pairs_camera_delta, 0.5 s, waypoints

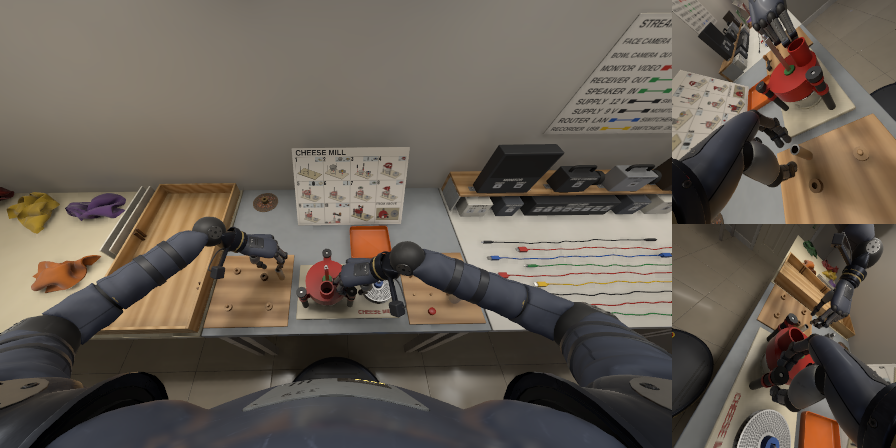R 46 187 652, 0 57 82, -99 -10 7, 31, tips 16 24 124, 23 70 125, 7 70 125, -10 41 60, -21 40 54. L -202 128 724, 0 58 81, -98 15 -11, 29, tips 15 -24 124, 24 -69 125, 7 -69 125, -10 -40 66, -21 -39 60. Base. Head 0 54. Camera 1625, 0 -58 -81

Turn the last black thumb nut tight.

R: position x=+0 y=+0 z=+0 rotation rx=+0.0 ry=-36.7 rz=-51.3 grip=+1 thumb thumb_x=+0 thumb_y=+0 thumb_z=+0 index index_x=+0 index_y=+1 index_z=+0 middle middle_x=+0 middle_y=+1 middle_z=+1 ring ring_x=+0 ring_y=-1 ring_z=+5 little little_x=+1 little_y=-2 little_z=+4 | L: position x=+0 y=+0 z=+0 grip=+1 thumb thumb_x=+0 thumb_y=+0 thumb_z=+0 index index_x=+0 index_y=+0 index_z=+0 middle middle_x=+0 middle_y=+0 middle_z=+0 ring ring_x=+0 ring_y=+0 ring_z=+1 little little_x=+1 little_y=+0 little_z=+0 | base forward=+0 left=+0 turn_left=+0.0
